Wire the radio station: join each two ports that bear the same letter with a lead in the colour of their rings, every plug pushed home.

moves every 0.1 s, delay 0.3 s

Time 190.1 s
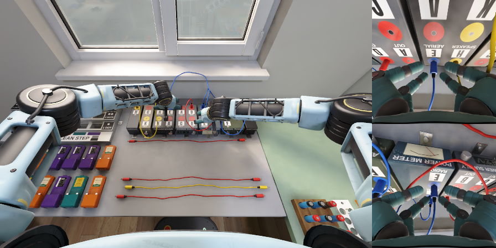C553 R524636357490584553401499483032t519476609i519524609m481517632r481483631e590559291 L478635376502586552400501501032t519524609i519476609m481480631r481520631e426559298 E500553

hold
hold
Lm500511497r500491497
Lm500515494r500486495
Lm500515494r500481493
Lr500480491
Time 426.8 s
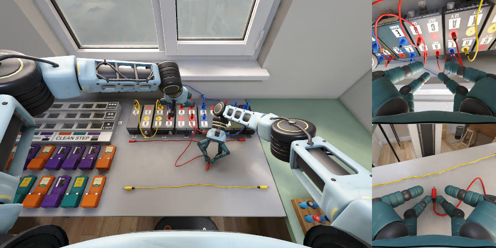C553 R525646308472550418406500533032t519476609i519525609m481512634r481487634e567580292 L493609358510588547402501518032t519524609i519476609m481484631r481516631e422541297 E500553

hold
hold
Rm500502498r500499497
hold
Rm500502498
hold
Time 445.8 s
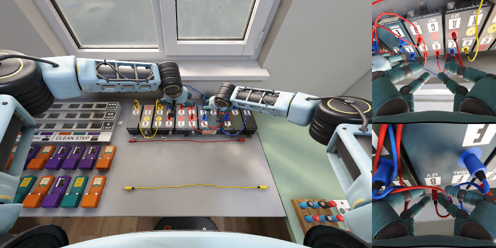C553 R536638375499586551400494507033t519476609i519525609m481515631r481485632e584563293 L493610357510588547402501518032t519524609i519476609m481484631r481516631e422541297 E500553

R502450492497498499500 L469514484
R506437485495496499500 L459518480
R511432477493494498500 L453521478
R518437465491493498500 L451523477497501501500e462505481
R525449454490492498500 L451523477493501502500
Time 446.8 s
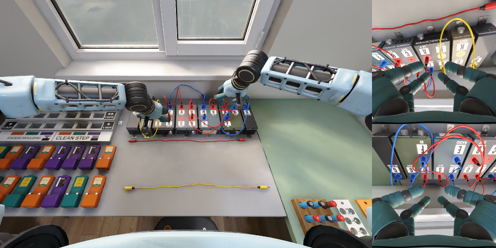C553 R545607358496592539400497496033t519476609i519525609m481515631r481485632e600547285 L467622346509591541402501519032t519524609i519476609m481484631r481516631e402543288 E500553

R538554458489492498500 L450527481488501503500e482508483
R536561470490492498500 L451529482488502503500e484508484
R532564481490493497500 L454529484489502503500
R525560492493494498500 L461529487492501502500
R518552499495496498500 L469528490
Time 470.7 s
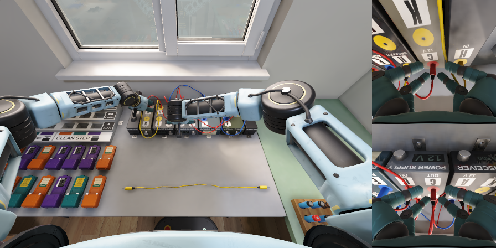C553 R493639357503585553400503501033t519476609i519525609m481516631r481484632e554558299 L448638376510586550402501518032t519524609i519476609m481484631r481515632e404559289 E500553

R504499498500484500500
R506499499500478500500
R507499499500476500500r500502499
R507499500501475500500
R507500500501475500500
R506500500500475500500
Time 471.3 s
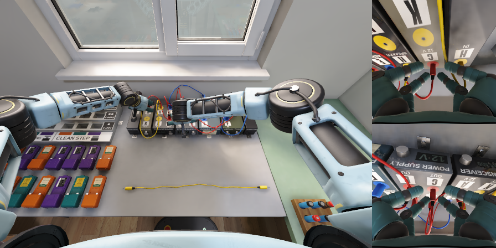C553 R494639356494585552401503484033t519476609i519525609m481516631r481484632e558557299 L448638376510586550402501518032t519524609i519476609m481484631r481515632e404559289 E500553

R506499500500476500500r500501500e515493499
R504499501500483500500e510496499
R503499500500490501500e505497500 Le502498501
hold
Rr500501501
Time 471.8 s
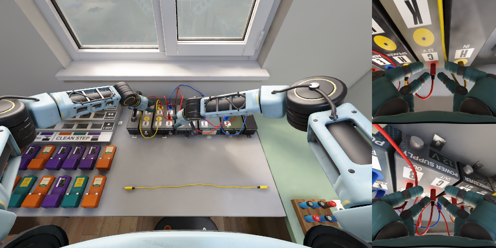C553 R496639357478585548412504452033t519476609i519525609m481516631r481485631e567555299 L448638376510586550402500518032t519524609i519476609m481484631r481515632e404559289 E500553

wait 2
Rr500501500
Rr500501499
R500500499r500501498
R499500499r500500497
Rr500500497
hold
Rr500501499
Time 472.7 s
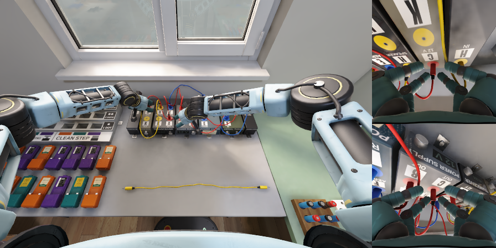C553 R496638357474585547415503448033t519476609i519525609m481516631r481485631e569554298 L448637376510586550402500518032t519524609i519476609m481484631r481515632e404558289 E500553

Rr500502501
Rr500503503
R501499498r500505503 L501498499
R503495494r500506503 L500492498
R507490488r500505502 L500484496
R515481475r500503500 L500470489
R524473463500500499500r500500497 L500459478
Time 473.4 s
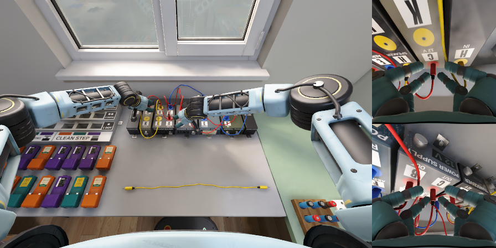C553 R496638357474585547415503448033t519476609i519525609m481516631r481485632e568554299 L448637376509586550402500518032t519524609i519476609m481484631r481515632e404558289 E500553

R535470451r500497497 L500457461
R543471444499499498500r500496498 L499463445499500501500
R548476442495496492500 L498474435495504506500
R550482443491492485500e534468479 L497483431490509511500e478482478
R548487448487489478500 L496492435484515518500
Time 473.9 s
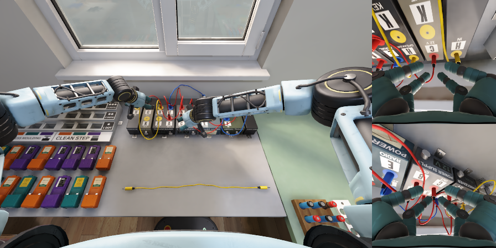C553 R502631347475585547415503448033t519476609i519525609m481516631r481488632e579548296 L447626370510586551402500518032t519524609i519476609m481484631r481515632e398553285 E500553

R545492453484486474500 L496497440480519523500
R543495458482485471500 L496501445477521526500
R542497460482485470500 L497502448477522527500
R542499462482485469500 L497504449476522527500
R541501462482485470500e491497504 L498505449476523527500e523490521
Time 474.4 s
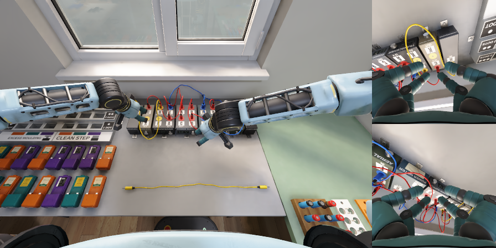C553 R521624326487593536422513438033t519476609i519525609m481516631r481485631e593536289 L446620345501592539406488531032t519524609i519476609m481484631r481515632e389547277 E500553

R541504463482485470500e489503507 L498507450476523528500e528491523
R541506464482485470500e486506509 L499509451476523528500e532494525
R540508465482485469500e485512511 L500511451476522528500e536499527
R539509466482484469500e483516513 L500512452477522528500
R538511466482484469500 L501513452477522528500
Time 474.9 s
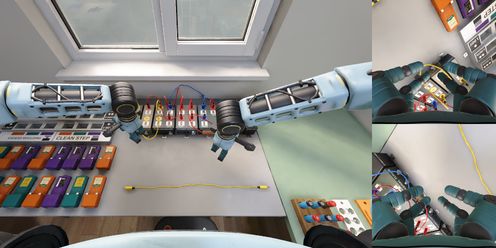C553 R538624311521597514445523420033t519476609i519525609m481516631r481485631e591532288 L444621325474596513428472563032t519524609i519476609m481484631r481515632e395543283 E500553

R538513467483484470500 L501515453477522528500
R539515468483485470500 L502517453477522527500
R539516468483485470500 L502519454477522527500
R540519468483485470500 L502523454478521526500
R541523469484486472500 L502527454479520525500
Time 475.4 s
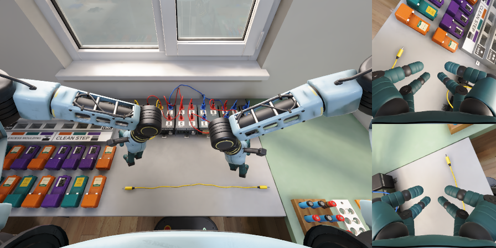C553 R554628297556583501473519406033t519476609i519525609m481516631r481485631e584537293 L443626306441581498463474589032t519524609i519476609m481484631r481515632e411544293 E500553

R539527473488489479500 L502531458484515519500
R533529479492493486500e495535502 L501533465490510512500
R523527486e503530499 L500529477495505506500
R513522492e506523498 L499522487
R506513496e505514498 L499513494
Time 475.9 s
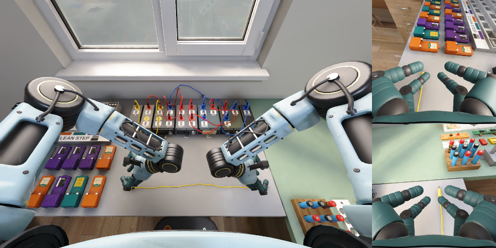C553 R571636285583555499497503400033t519476609i519525609m481516631r481485631e574548298 L443635288416554499495495600032t519524609i519476609m481484631r481515632e431557299 E500553

hold
R500502499 L500502498500500499500
hold
L500500499
hold
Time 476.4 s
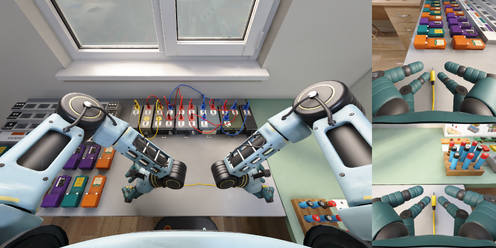C553 R577643282587550500500500400033t519476609i519525609m481516631r481485631e574557297 L443643282413549500500500600032t519524609i519476609m481484631r481515632e436566298 E500553

hold
hold
R499499500 L499500500
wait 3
R501502499 L497502498500499500500
R503506500 L495506498
R504512500500501500500e502511498 L494512498500498500500
R504517500e503516497 L494517498500497500500
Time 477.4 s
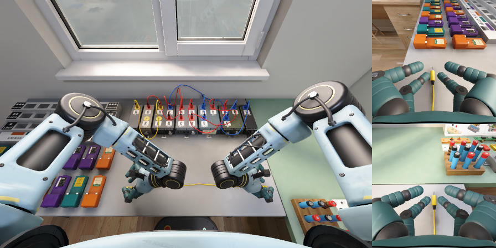C553 R577644282587550500500500400033t519476609i519525609m481516631r481485631e575557297 L443644282413550500500500600032t519524609i519476609m481484631r481515632e436566298 E500553

R503519500e502517497 L496519499
R502517500e501516497 L498518499
R501513499e499512498 L499513499
R500509499 L499509499
hold
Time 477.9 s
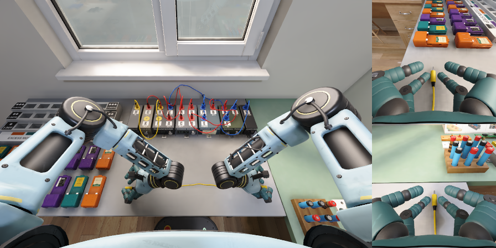C553 R578648282587550499499500400033t519476609i519525609m481516631r481485631e575561297 L441648282413550498497500600032t519524609i519476609m481484631r481515632e435568298 E500553

hold
Lm500501500r500500499
hold
Rm500499500
Lm500501500r500500499
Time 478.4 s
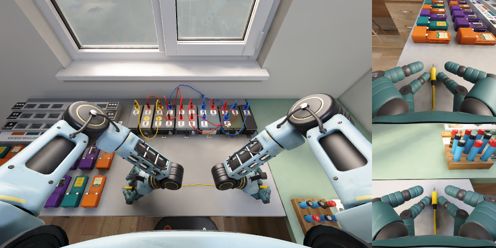C553 R578652282587550499499500400033t519476609i519525609m481516631r481485631e575564296 L441652282413550497497500600032t519524609i519476609m481484631r481515632e436571297 E500553

Rr500500501 Lm500516495r500485495
Lm500517495r500484495
hold
Rm500501500r500500499 Lm499513496
Rm500501500 Lm499513495
Lm499513495
Rr500499499 Lm499513495
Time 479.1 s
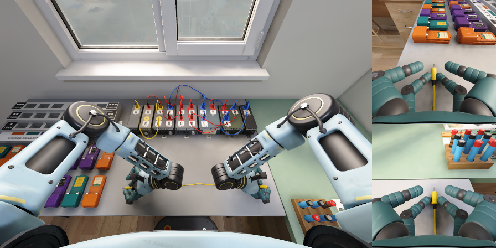C553 R578652283587550499499500400033t519476609i519525609m481515631r481485631e575564297 L441652282413550497497500600032t519524609i519476609m481488631r481511630e436571297 E500553

Rm500502501r500499500 Lm499513495
Rr500499501 Lm499512495
Rr500500501
Rm500503501
Rr500501501
hold
Rm500503501
Rm500494501r500509499
Rm500484496r500519494
Rr500518494
hold
Rm499486495
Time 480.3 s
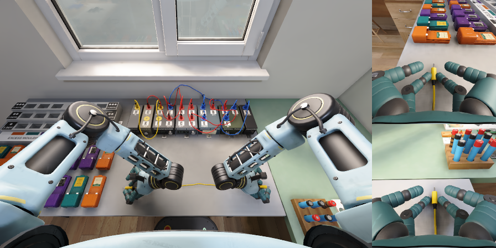C553 R578652283587550499499500400033t519476609i519525609m481516632r481486632e575564296 L441652282413550497497500600032t519524609i519476609m481488631r481511630e436571297 E500553

Rm499486495
Rm499487495
Rm499487495
Rm499487495r500512495
Rm499487495
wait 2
R500499500 L499499500
R500496500 L500496500
R499490500 L501491500
R497485499 L503485499
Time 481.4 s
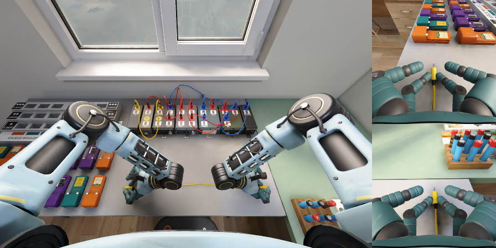C553 R578652282587550499499499400033t519476609i519525609m481514632r481491631e575564297 L441652282413550497497500600032t519524609i519476609m481488631r481511630e436571297 E500553

R495482499 L504483498
R495483499 L505482499e501488503
R495486499 L505486499e502489503
R496490499 L504490499
R497494499 L502494500
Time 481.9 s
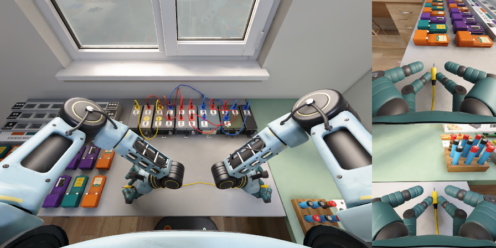C553 R577648282586550499499500400033t519476609i519525609m481514632r481491631e576561296 L442648282414550497497500600032t519524609i519476609m481488631r481511630e435569298 E500553

L501497499
hold
hold
hold
hold
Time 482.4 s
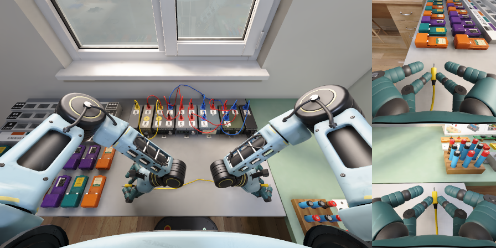C553 R576644282586550499499500400033t519476609i519525609m481514632r481491631e576559297 L443644282413550497497500600032t519524609i519476609m481488631r481511630e436566298 E500553

R496494502 L500495502
R491487507 L500488505501499499500
R481477516502502505500 L500477514504497496500
R471470524504505511500 L500469522507494492500
R466469528508509520500 L499466528510490488500
R465472529511512527500 L499468530513487485500
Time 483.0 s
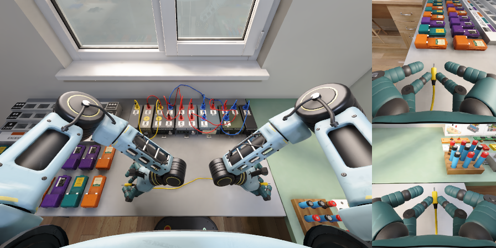C553 R574642284586550499499500400033t519476609i519525609m481514632r481491631e576558297 L443642283414550497496500600032t519524609i519476609m481488631r481511630e436565299 E500553

R466476527513515531500 L499472530515486484500
R467479527514517533500 L499475530516485483500
R465482527514519533500 L499477532516485482500
R461483529514520532500e530488483 L499478536517484481500
R456483532514523530500e517492489 L499479540519482479500
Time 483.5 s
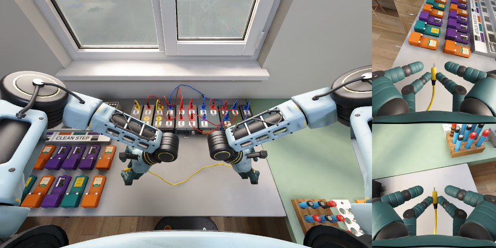C553 R561632294567574495483509402033t519476609i519525609m481514632r481491631e584546294 L443631294425566494480486597032t519524609i519476609m481488631r481511630e424552298 E500553

R450482535514525528500 L499479544521481477500
R445482537513526524500 L499481547522480476500
R441483539512527521500 L500482550523479475500e467491478
R439484539511527517500 L500484552523479475500e471495479
R438484540511528514500 L501487553523479474500e474499480
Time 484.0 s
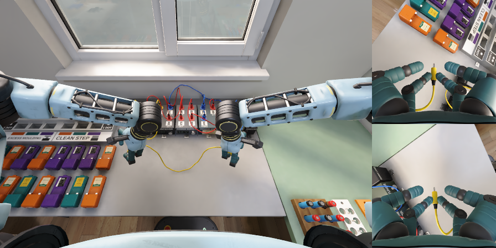C553 R543626307529596498450514415033t519476609i519525609m481514632r481491631e594541289 L444623310448585498452473584032t519524609i519476609m481488631r481511630e408543292 E500553

R437485539512527512500 L501490554523479474500
R436486539514527512500 L502494554524478474500
R436487538518526514500e459499513 L503499555524478474500
R437489538521526517500 L504506554523479474500
R439490538525524519500 L505516550522480476500
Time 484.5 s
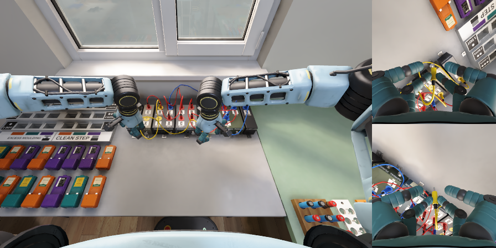C553 R519619324510599506420512441033t519476609i519525609m481514632r481491631e584542294 L445618331479597515421474556032t519524609i519476609m481488631r481511630e396541283 E500553

R441492537526522521500 L505526544520482478500
R445492535523517519500 L504535533517486482500
R450493532519513516500 L504539521513490486500
R461494524513508510500 L503534510508494492500
R474496516508504506500e477502501 L502525503e505511504
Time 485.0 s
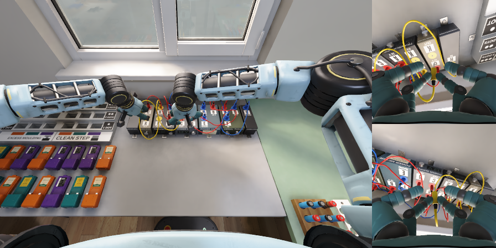C553 R494615340494594535403503474033t519476609i519525609m481514632r481491631e569542298 L447622353502591541404491525032t519524609i519476609m481488631r481511630e393547280 E500553

R486498508e487501500 L502515500502499498500
R493499504 L502508499
hold
L502502498
hold
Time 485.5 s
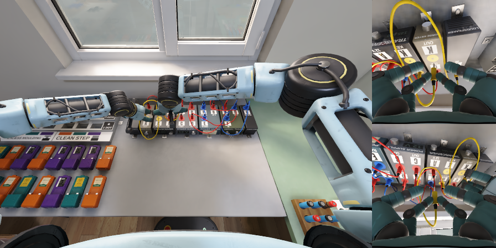C553 R482612349487587548402495483033t519476609i519525609m481514632r481491631e559544299 L448633357508587549402499518032t519524609i519476609m481488631r481511630e393554281 E500553

R500499499
L501500499
hold
hold
hold
hold
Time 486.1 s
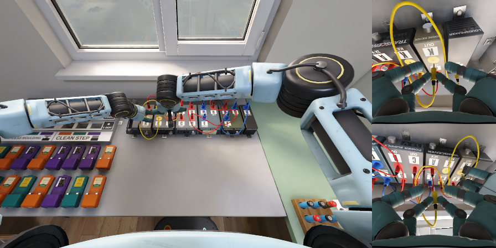C553 R481612350487586549402495483033t519476609i519525609m481514632r481491631e558544299 L448634357508587549402499518032t519524609i519476609m481488631r481511630e393555281 E500553

hold
R502500499 L502499498
hold
hold
R502499498
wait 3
L501501498501500501500
L501504498
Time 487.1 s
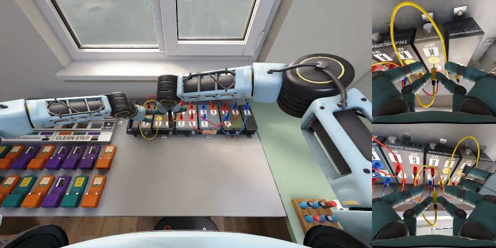C553 R481612349487586549402495483033t519476609i519525609m481514632r481491631e558544299 L448634357508587549402499518032t519524609i519476609m481488631r481511630e393555281 E500553

L501507498
L501508498
L501506498
L501504497
L500502498
L499501500
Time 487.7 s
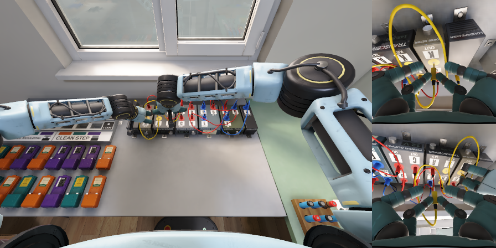C553 R481612349487586549402495483033t519476609i519525609m481514632r481491631e558544299 L448636357508586550402498518032t519524609i519476609m481488631r481511630e394556281 E500553

L500501502
L502500502
L503500500
L503500498
hold
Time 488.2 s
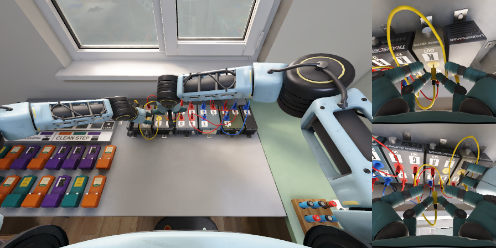C553 R481612349487586549402495483033t519476609i519525609m481514632r481491631e558544299 L448637357508586550402498518032t519524609i519476609m481488631r481511630e394556282 E500553

L500500498
hold
hold
hold
L500505499500500499500
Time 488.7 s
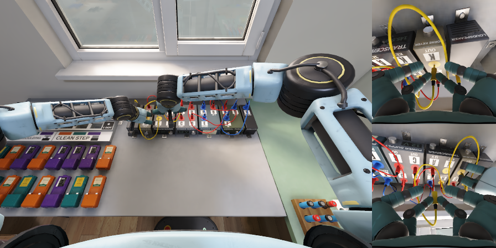C553 R481612349487586549402495483033t519476609i519525609m481514632r481491631e558544299 L449637357508586550402498518032t519524609i519476609m481488631r481511630e394556282 E500553

L500509499500500497500
L500509499
L500506499499500497500
L501499499
L501495498
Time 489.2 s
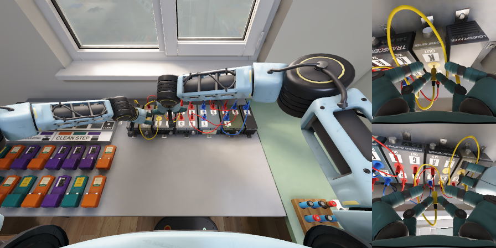C553 R481612349487586549402495483033t519476609i519525609m481514632r481491631e558544299 L448638357509586550402499518032t519524609i519476609m481489631r481510630e394557282 E500553

L502494498
hold
hold
hold
hold
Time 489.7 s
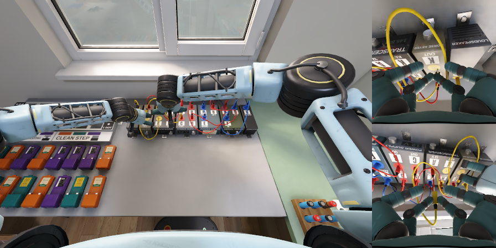C553 R481612349487586549402495483033t519476609i519525609m481514632r481491631e558544299 L448639356511586549402502518032t519524609i519476609m481493629r481506628e393557281 E500553

Lm500490502r500511503
hold
hold
hold
hold
hold
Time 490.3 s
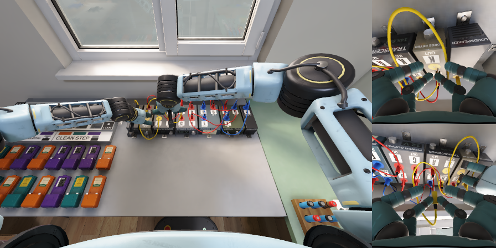C553 R481612349487586549402495483033t519476609i519525609m481514632r481491631e558544299 L448639356511586549402502518032t519524609i519476609m481488630r481511630e393557281 E500553

Lr500501500
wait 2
L497497507
L494496514
L496497519
L499501518
L502506515
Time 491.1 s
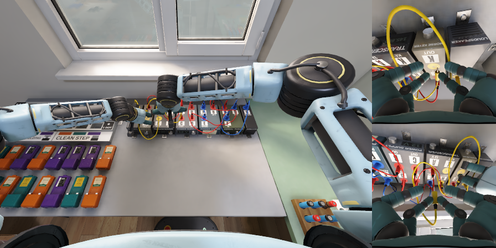C553 R481612349487586549402495483033t519476609i519525609m481514632r481491631e558544299 L448639358511586549402502518032t519524609i519476609m481484631r481517631e394557281 E500553

L503508510
L502507506
L502504503
L501502501
hold
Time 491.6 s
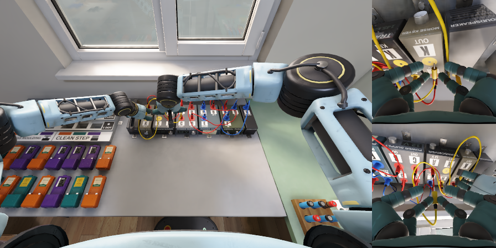C553 R481612349487586549402495483033t519476609i519525609m481514632r481491631e558544299 L447640364511587549402502518032t519524609i519476609m481484631r481517631e397558284 E500553

hold
hold
L500499499
L500500499
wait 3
Lm500508500r500492500
Lm500510499r500490499
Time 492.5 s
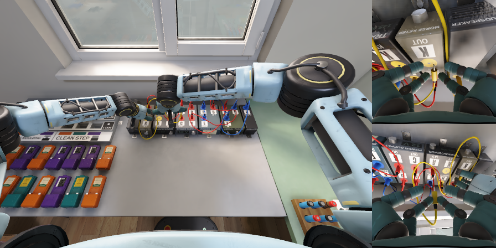C553 R481612349487586549402495483033t519476609i519525609m481514632r481491631e558544299 L447641365511586549402502518032t519524609i519476609m481484631r481517631e398559285 E500553

hold
Lm500509497r500490497
Lm500511496r500487496
hold
hold
Lm500512496
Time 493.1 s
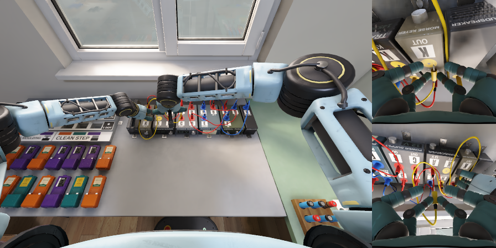C553 R481612349487586549402495483033t519476609i519525609m481514632r481491631e558544299 L447641365511586549402502518032t519524609i519476609m481488632r481512632e398559285 E500553

hold
hold
L501496498
L501493498
L501487496e497491498
